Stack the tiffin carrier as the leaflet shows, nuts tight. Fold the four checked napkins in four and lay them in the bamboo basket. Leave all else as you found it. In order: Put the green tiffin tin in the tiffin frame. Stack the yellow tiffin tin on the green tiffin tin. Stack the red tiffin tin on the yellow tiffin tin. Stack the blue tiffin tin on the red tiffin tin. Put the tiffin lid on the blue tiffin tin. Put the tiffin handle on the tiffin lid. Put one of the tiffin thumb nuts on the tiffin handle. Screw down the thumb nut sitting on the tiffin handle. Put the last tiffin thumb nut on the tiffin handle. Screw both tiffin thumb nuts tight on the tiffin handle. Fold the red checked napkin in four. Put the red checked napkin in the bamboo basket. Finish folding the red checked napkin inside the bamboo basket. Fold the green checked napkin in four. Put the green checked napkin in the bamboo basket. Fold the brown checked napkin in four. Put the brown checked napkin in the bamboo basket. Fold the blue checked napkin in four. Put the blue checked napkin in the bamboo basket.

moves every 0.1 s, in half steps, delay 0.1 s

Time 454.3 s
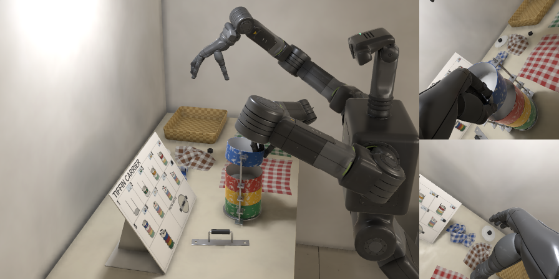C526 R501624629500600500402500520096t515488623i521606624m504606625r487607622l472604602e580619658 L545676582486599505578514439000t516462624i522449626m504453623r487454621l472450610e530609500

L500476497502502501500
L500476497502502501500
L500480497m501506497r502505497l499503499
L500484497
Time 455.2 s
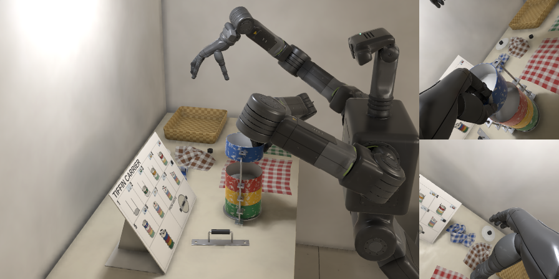C526 R501624628500600500402500520096t515488623i521606624m504606625r487607622l472604602e580619658 L544671582486599506578514439000t516462624i522449626m505453624r488454621l473450610e531607497

L503496497503502497500
L501498498505502494500e496502486
L500498497508502494500
L500498497508502494500
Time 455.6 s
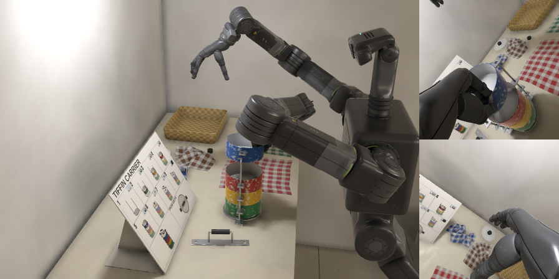C526 R501623628500600500402500520096t515488623i521606624m504606625r487607622l472604602e580618658 L544671582490599509577513438000t516462624i522449626m505453624r488454621l473450610e530608495

L500498497506502492500t495465481r500504498l500503499
L501496498505502494500
hold
L503496497503500500500
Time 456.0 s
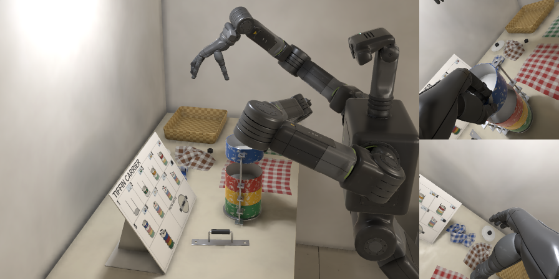C526 R501624628500600500402500520096t515488623i521606624m504606625r487607622l472604602e580618658 L544671582494599512577512437000t516462624i522449626m505453624r487454621l473451610e529610492

L501498498
hold
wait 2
L503500497m500505498
L503504497
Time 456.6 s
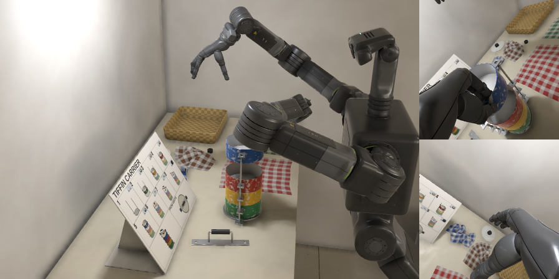C526 R501624628500600500402500520096t515488623i521606624m504606625r487607622l472604602e580618658 L544671582494599513577512438000t516462624i522449626m505453624r487454621l473451610e529610492

L503508497
L503510497
L503512497
L501514496
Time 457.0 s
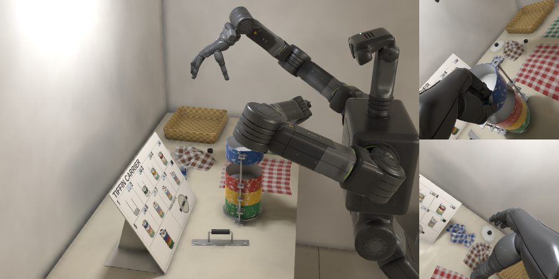C526 R501624628500600500402500520096t515488623i521606624m504606625r487607622l472604602e580618658 L544673582495599513577512438000t516462624i522449626m504453624r487454621l473451610e528612493

L501512496
L503512497
L501508498
L501506498
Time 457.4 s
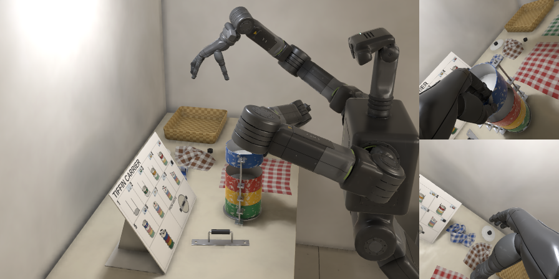C526 R501624628500600500402500520096t515488623i521606624m504606625r487607622l472604602e580618658 L544676582494599513577512438000t516462624i522449626m504453624r487454621l473451610e527613493

hold
hold
hold
L503504497t494466482
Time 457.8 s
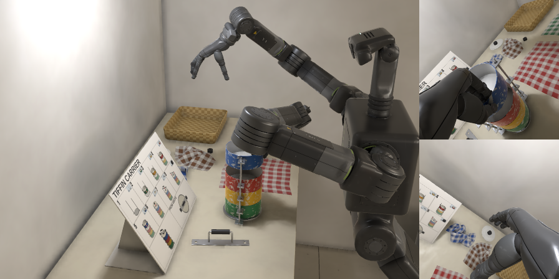C526 R501624628500600500402500520096t515488623i521606624m504606625r487607622l472604602e580618658 L544677582494599513577512438000t516462624i522449626m504453624r487454621l473451610e527614493

L503512497
L503522497
L501526498
L501530498
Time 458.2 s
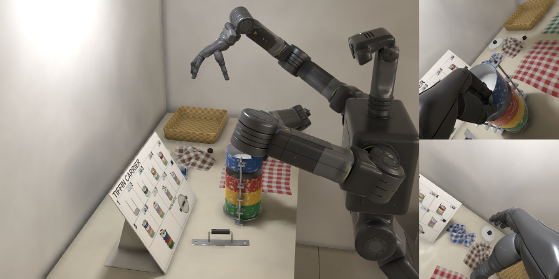C526 R501624628500600500402500520096t515488623i521606624m504606625r487607622l472604602e580618658 L544681582495599513577512438000t516462624i522449626m504454624r487454621l473451610e526616494

L500530497e495516506
L503524497e495512503
L503516497e496508502
Le499504504
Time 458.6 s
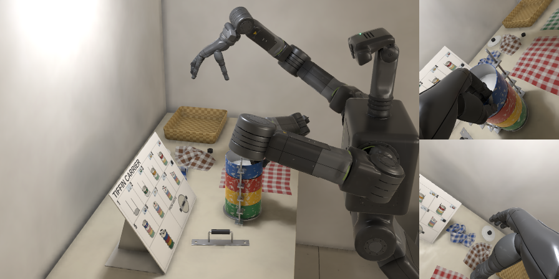C526 R501624628500600500402500520096t515488623i521606624m504606625r487607622l472604602e580618658 L544686582495599513577512438000t516462624i522449626m504454624r487454621l473451610e526619495

L501500498500500500500
hold
hold
hold
Lt496482493i499511495m500502499r501502499l500501499
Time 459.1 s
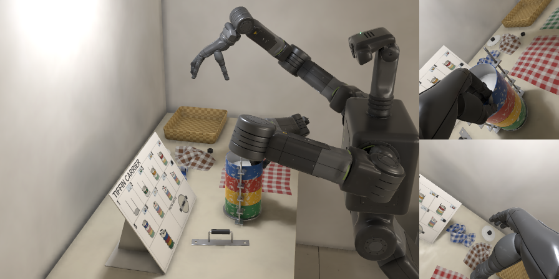C526 R501624628500600500402500520096t515488623i521606624m504606625r487607622l472604602e580618658 L544687582495599512577512438000t516463624i522448626m504453624r487454621l473451609e526619496

Lt500499500i500501500m500501500r500501500l500499500
Lt500501500i500499500m500499500r500499500
L503500497t499501500i499498500m500498500r500498500l499498500
L503500497t499501499i500495500m500497499r500497500
Lt499501499i500496500m500497500r500496500l499497500
Lt499507499i500492498m500487501r500487500l500492500
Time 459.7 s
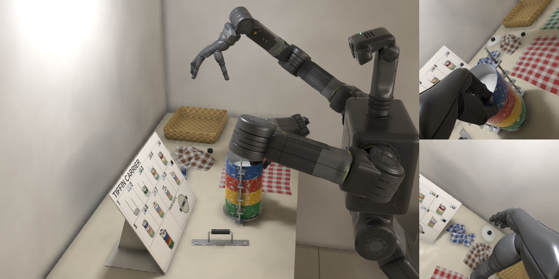C526 R501624628500600500402500520096t515488623i521606624m504606625r487607622l472604602e580618658 L544687582495599513577512438002t517466624i521447626m504451624r487452622l473449609e526619496

Lt498514500i500485497m500487501r500483500l498483500
Lt499518500i500477497m500484500r500479501l499479500
Lt499514501i500479500m500483501r500481500l499484501
Lt500507501i500488502m500485501l500488500
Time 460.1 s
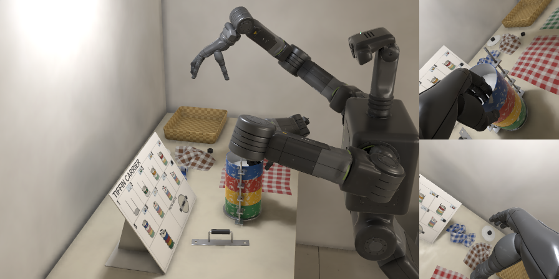C526 R501624628500600500402500520096t515488623i521606624m504606625r487607622l472604602e580618658 L544687582495599513577512438033t515480624i521430624m504436624r487432622l471430610e526620496

Lt500501500i500497501l501493499
hold
hold
hold
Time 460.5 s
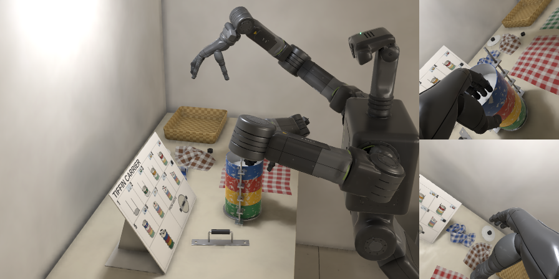C526 R501624628500600500402500520096t515488623i521606624m504606625r487607622l472604602e580618658 L544687582495599513577512438045t515483624i521423625m504423625r487423621l472421609e526620496

hold
L501478498
L501456498
L500428497
L500414497e516448477
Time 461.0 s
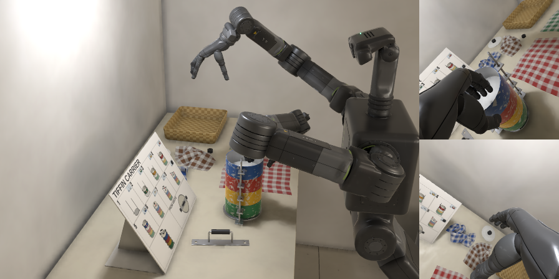C526 R501624628500600500402500520096t515488623i521606624m504606625r487607622l472604602e580618658 L544680582495599513577512438045t515483624i521423625m504423625r487423621l472421609e527616494

L493400499e522440474
L487402500
L479422491498502499500
L471448479497504497500
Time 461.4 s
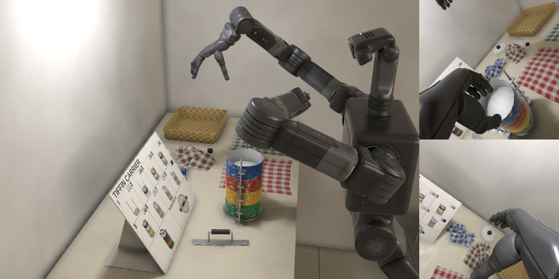C526 R501623628500600500402500520096t515488623i521606624m504606625r487607622l472604602e580618658 L542662582495599512577512437045t515483624i521423625m504423625r487423621l472421609e530606489

L460468457496506499500
L451474437496508499500
L443478415496508499500
L441484405496508499500e510520390
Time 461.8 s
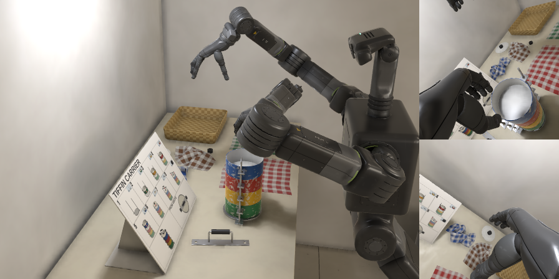C526 R501624628500600500402500520096t515488623i521606624m504606625r487607622l472604602e580619658 L532657571496599509574509433045t515483624i521423625m504423625r487423621l472421609e530608473

L441488405496508499500
L443492409494508498500
L446498414494506498500
L447500420496506499500
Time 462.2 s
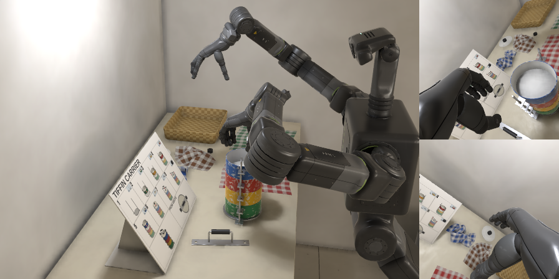C526 R501623628500600500402500520096t515488623i521606624m504606625r487607622l472604602e580618658 L521655554498600506571506429045t515483624i521423625m504423625r487423621l472421609e534614454

L448504421496506499500
L448506421496506499500e528528435
L451510421496506499500e528528440
L451512421496506499500e527528448
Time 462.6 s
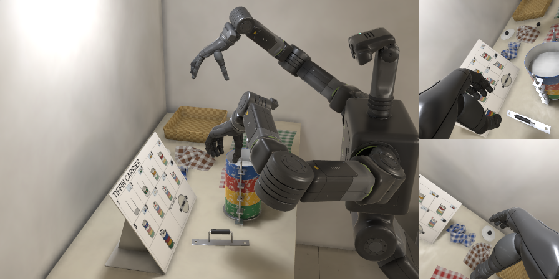C526 R501624628500600500402500520096t515488623i521606624m504606625r487607622l472604602e580619658 L510657538499600504568503426045t515483624i521423625m504423625r487423621l472421609e539620441

L450516423496506499500e526530452
L453520425496506499500e526526459
L461518440496506499500
L474512456
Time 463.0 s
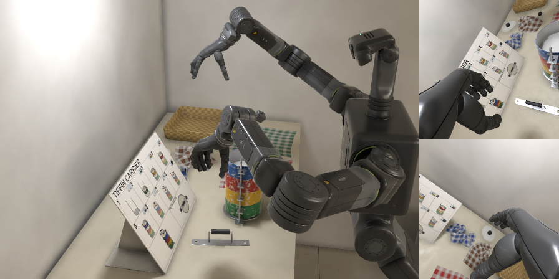C526 R501623628500600500402500520096t515488623i521606624m504606625r487607622l472604602e580619658 L501661524500600501565501424045t515483624i521423625m504423625r487423621l472421609e544625432

L488506477
hold
hold
hold
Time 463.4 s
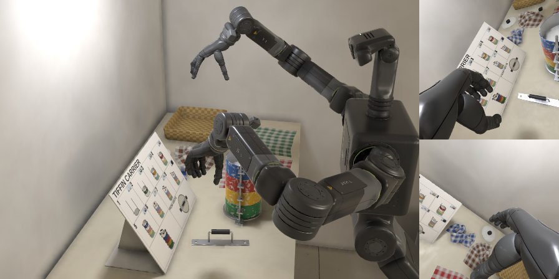C526 R501623628500600500402500520096t515488623i521606624m504606625r487607622l472604602e580619658 L499662521500600501564500423045t515483624i521423625m504423625r487423621l472421609e545626431

hold
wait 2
L503498503
hold
hold
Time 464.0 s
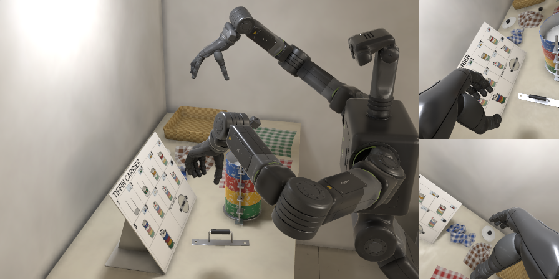C526 R501623628500600500402500520096t515488623i521606624m504606625r487607622l472604602e580619658 L499662521500600500564500423045t515483624i521423625m504423625r487423621l472421609e545626431

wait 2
R501500498
R501504496494500501500
R501510493488500498500
R502514488481500498500
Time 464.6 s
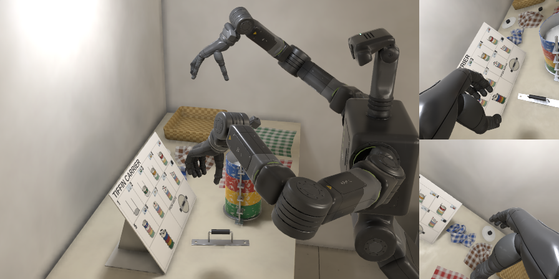C526 R501624627500600498402500520096t515488623i521606624m504606625r487607622l472604602e580620659 L499662521500600500564500423045t515483624i521423625m504423625r487423621l472421609e544626431

R500520484474502497500e504514508
R499524479467502496500e507516511
R499526476458504494500e510520513
R498526470451504494500e511524514
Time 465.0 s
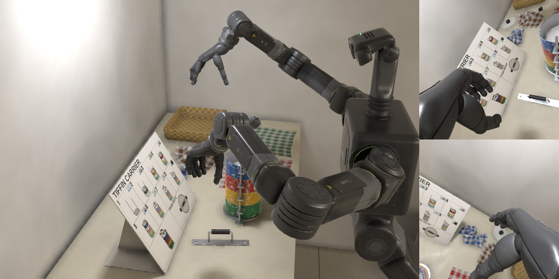C526 R500629623502598480402507520096t515488623i521606624m504606625r487607622l472604602e581623661 L499662521500600501564500423045t515483624i521423625m504423625r487423621l472421609e545626431

R498522465444508493500e513528516
R497514459439510492500e511530514
R497500453429514491500e511530514
R493484448421518492500e517532517
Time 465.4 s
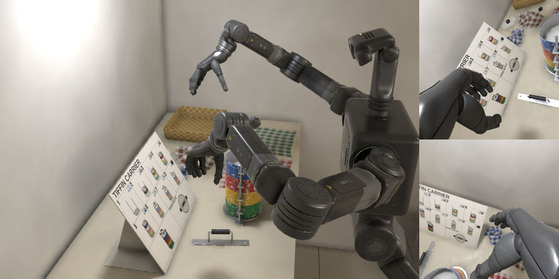C526 R499632615505583444404520521096t515488623i521606624m504606625r487607622l472604602e584628663 L499662521500600500564500423045t515483624i521423625m504423625r487423621l472421609e545626431

R489464447414522492500e520524514
R485444449411522492500e517520514
R483428455411524489500e514514511
R480416461409524488500e512508510
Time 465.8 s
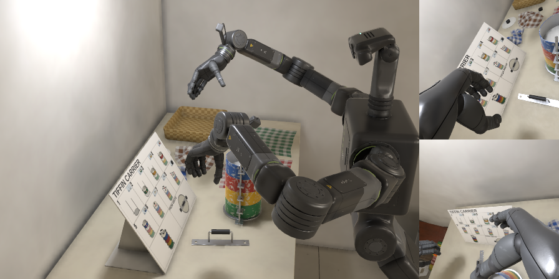C526 R496623603498538408409537517096t515488623i521606624m504606625r487607622l472604602e587633666 L499662521500600500564500423045t515483624i521423625m504423625r487423621l472421609e545626431

R480408471409524485500e511502509
R480402484407526484500e509500508
R480404499407524481500e511498506 Le500500500
R480408515404524478500e510496503
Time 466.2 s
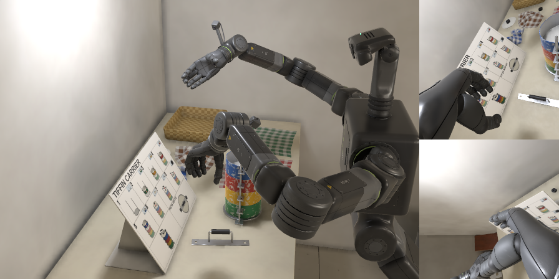C526 R491603598483479404416553504096t515488623i521606624m504606625r487607622l472604602e589633667 L499662521500600500564500423045t515483624i521423625m504423625r487423621l472421609e545626431

R478416533399522475500e510494503 Le499500502
R478422549395522471500
R477436566393520469500
R484448577392518471500
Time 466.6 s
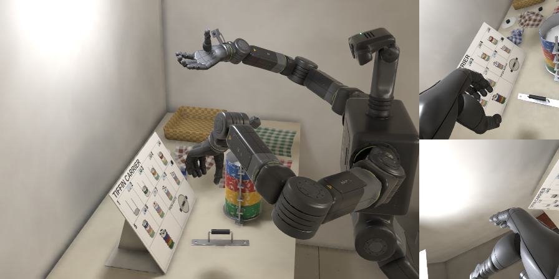C526 R486585607462429441425561475096t515488623i521606624m504606625r487607622l472604602e591631668 L499662521500600500564500423045t515483624i521423625m504423625r487423621l472421609e544626431

R486462590388518470500
R493478597385518470500
R499498602382516471500e515488504
R505520608376516471500e516492505
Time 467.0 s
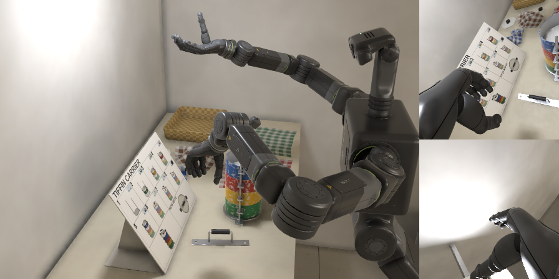C526 R482579627442419509431543442096t515488623i521606624m504606625r487607622l472604602e594630669 L499662521500600500564500423045t515483624i521423625m504423625r487423621l472421609e544626431

R512542608372514473500e516494505
R517564602368514475500e518500507
R524580587371516477500e518500507
R530592574374518480500e519506508
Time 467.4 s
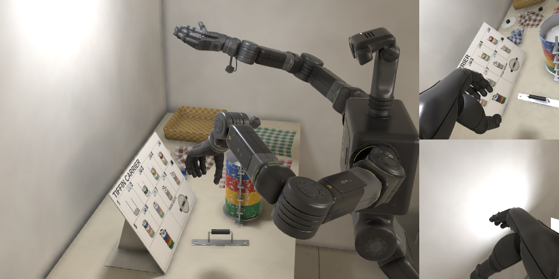C526 R484590650435466568429497430096t515488623i521606624m504606625r487607622l472604602e597629670 L499662521500600500564500423045t515483624i521423625m504423625r487423621l472421609e544626431

R534596556382518483500e519508508
R537600543391520485500e519510508
R539596532395522486500e519510508
R540588520404524488500e518508507
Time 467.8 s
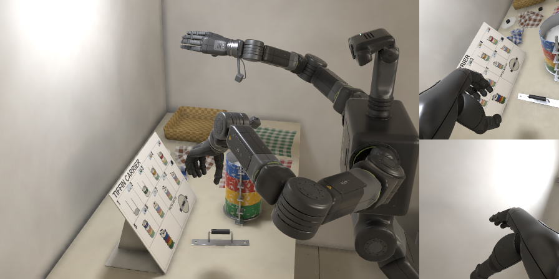C526 R490612662444534576419460458096t515488623i521606624m504606625r487607622l472604602e602631672 L499661521500600500564500423045t515483624i521423625m504423625r487423621l472421609e544626431

R541582510412526487500e516506505
R542574506419528488500
R541562500429526489500
R539554496438526491500
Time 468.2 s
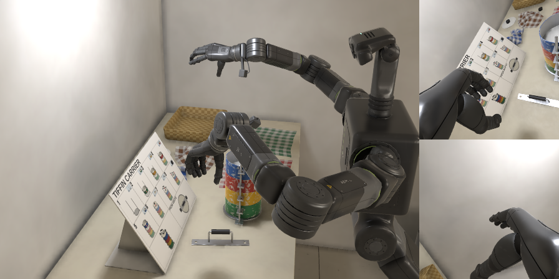C526 R499630663460576551411453500096t515488623i521606624m504606625r487607622l472604602e605633673 L499662522500600500564500423045t515483624i521423625m504423625r487423621l472421609e544626431

R538548495445526491500
R533540491452524492500
R529530493459520493500
R525524492468516492500
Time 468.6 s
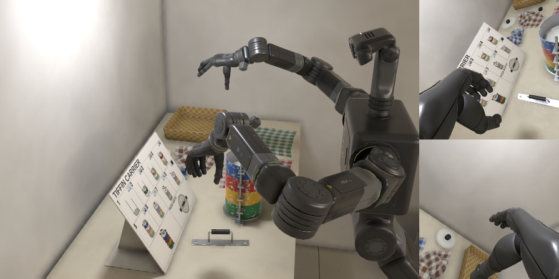C526 R506640661471592526412464530096t515488623i521606624m504606625r487607622l472604602e607635674 L499662522500600500564500423045t515483624i521423625m504423625r487423621l472421609e544626431

R521518494475512493500
R515512494483510496500
R511506496488508498500
hold
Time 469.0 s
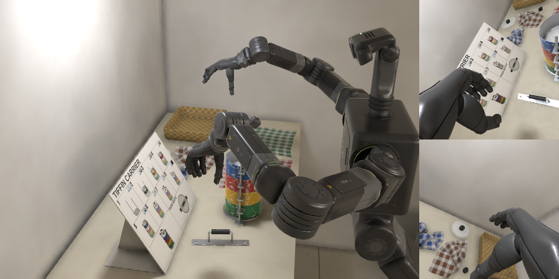C526 R510644660476596513414473542096t515488623i521606624m504606625r487607622l472604602e608635674 L499662522500600500564500423045t515483624i521423625m504423625r487423621l472421609e544626431

hold
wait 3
R503496497
R503494497
hold
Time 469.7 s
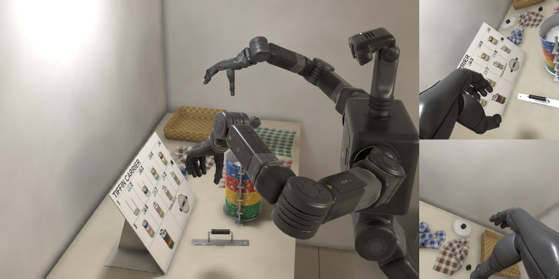C526 R510644659477597512414474544096t515488623i521606624m504606625r487607622l472604602e608635674 L499662522500600500564500423045t515483624i521423625m504423625r487423621l472421609e544626431

hold
hold
B500499501
B500493506
B500484515
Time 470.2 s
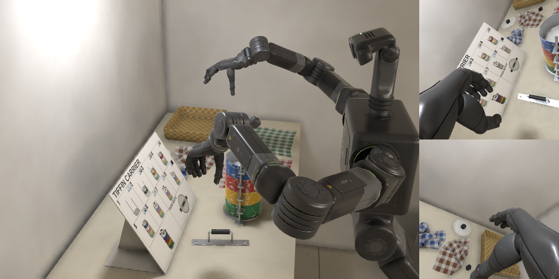C526 R510644659477597512414474543096t515488623i521606624m504606625r487607622l472604602e608635675 L499662521500600501564500423045t515483624i521423625m504423625r487423621l472421609e545626431

B501474525
B501464534
B501455541
B502447549
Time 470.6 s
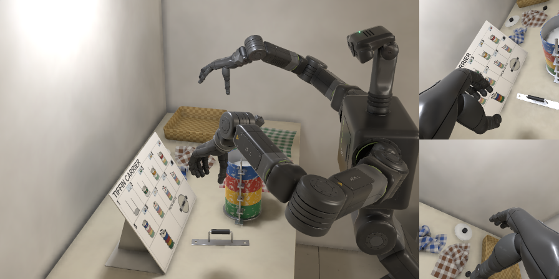C526 R503644661476596510411474536096t515488623i521606624m504606625r487607622l472604602e598635688 L503662523500600501570500429045t515483624i521423625m504423625r487423621l472421609e558626439

B503443553
B503439557
B504437559
B504438559
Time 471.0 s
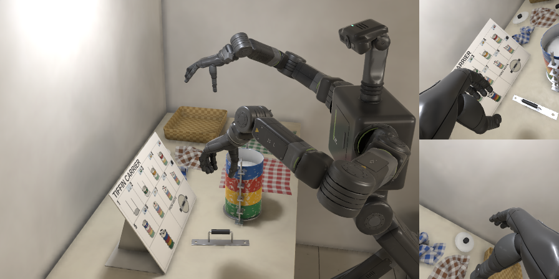C526 R488644666474597506406474522096t515488623i521606624m504606625r487607622l472604602e576635707 L510661530500600501581500441045t515483624i521423625m504423625r487423621l472421609e578626455

B503439558
B503443554
B503447550
B502454543
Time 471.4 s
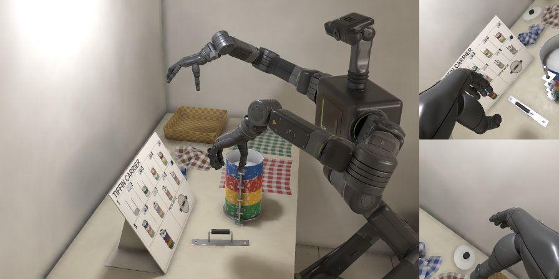C526 R471644668474597501404474506096t515488623i521606624m504606625r487607622l472604602e552635722 L516661538500600500589500455045t515483624i521423625m504423625r487423621l472421609e595626474

B501462536
B501471527
B500482518
B500491509
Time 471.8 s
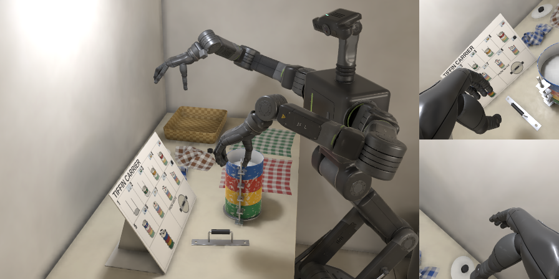C526 R461644668474597499404474496096t515488623i521606624m504606625r487607622l472604602e539635728 L519661542500600500593500464045t515483624i521423625m504423625r487423621l472421609e603626485

hold
hold
hold
hold
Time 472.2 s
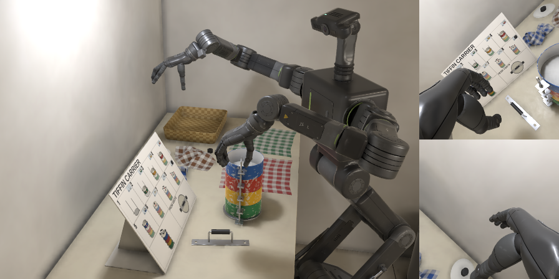C526 R461644666474597499404474495096t515488623i521606624m504606625r487607622l472604602e538635729 L520662541500600501594500465045t515483624i521423625m504423625r487423621l472421609e603626485

hold
hold
hold
hold
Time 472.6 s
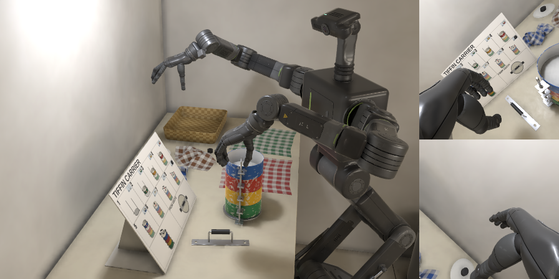C526 R460644667474597499404474495096t515488623i521606624m504606625r487607622l472604602e539635729 L519662542500600500594500465045t515483624i521423625m504423625r487423621l472421609e603626486

hold
hold
Ri501500500m501500500r500484501l500495502
Ri502500500r500456492l502471507
Rm502500500r502437465l506442492
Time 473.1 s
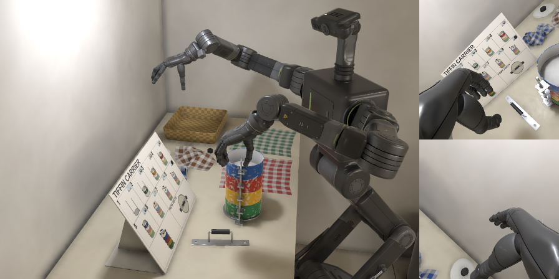C526 R461644667474597499404474495096t515488623i522606624m504606625r487598623l472601604e539635729 L519662542500600501594500465045t515483624i521423625m504423625r487423621l472421609e603626486

Ri502500500r503451448l507441464
Rr502477456l505465455
Rl501491468
Rr500500495l500500488
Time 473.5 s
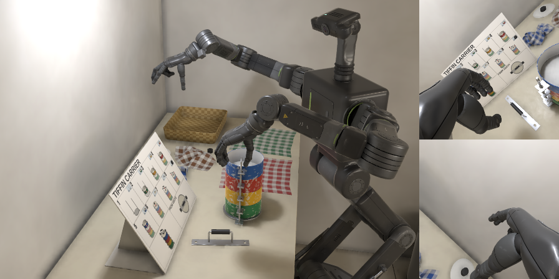C526 R461644667474597499404474495096t515488623i524605624m506606625r490540572l479538569e539635729 L519662542500600501594500465045t515483624i521423625m504423625r487423621l472421609e603626486

R502498501t500501500i500496501m500498500r500501496l501501494
R498510512501498498500t500507501i500490501m500493500
R493526525501496496500t500511501i500486501m500488500
R486546540501492493500t500515501i500488500m500488500r500500499l500500499
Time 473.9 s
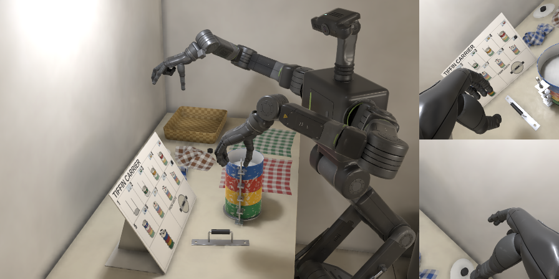C526 R460646668475597499403475495093t515492624i524598626m506602625r490541567l479539560e540636730 L519662542500600501594500465045t515483624i521423625m504423625r487423621l472421609e603626486

R478562552501488493500t500513500i500489500m500488500
R476572558502486491500t500512500i500490500m500488500
R477574553502488491500t500506500i500496500m500490500
R478576549502488491500t500506500i500497500m500495500
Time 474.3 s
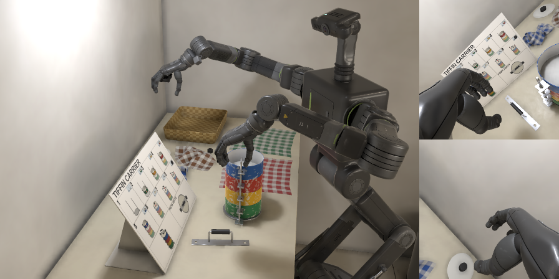C526 R456658678480598498403480487062t515508624i524584626m506586625r490540566l479539560e545640734 L519662542500600501594500465045t515483624i521423625m504423625r487423621l472421609e603626486

R476578545502488491500m500499500
R478578539502486491500t500513499i499493499m500496499r500500498l500500498
R479578535502486491500t500501500i500499500m500499500r500499500l500500499
R479578532504488493500r500500501
